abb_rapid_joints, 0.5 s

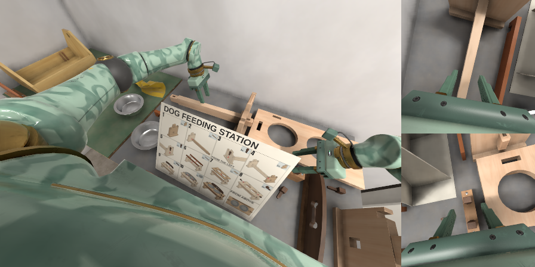R joints 52 58 -60 108 -114 80 -73, 429 -207 112, 0 50 -86, 100 -1 0, 59. L joints 77 33 -77 59 -114 93 -98, 588 228 114, -3 -32 -95, -100 3 2, 48. Torso joints 352. Base. Camera 124 30 574, 48 23 -84, 43 -90 0
T_ROB_R: MoveAbsJ [51.9,58.1,-59.6,108.1,-113.6,80.2,-72.7], vmax, fine, tool0;
T_ROB_R: g_MoveTo 58.9;
T_ROB_L: MoveAbsJ [77.3,33.4,-76.9,59.2,-114.5,93.3,-97.9], vmax, fine, tool0;
T_ROB_L: g_MoveTo 47.7;
Set_torso [352.1];
Set_base [0.0,0.0,0.0];

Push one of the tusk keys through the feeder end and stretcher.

T_ROB_R: MoveAbsJ [48.0,53.5,-61.1,105.5,-117.3,74.4,-68.8], vmax, fine, tool0;
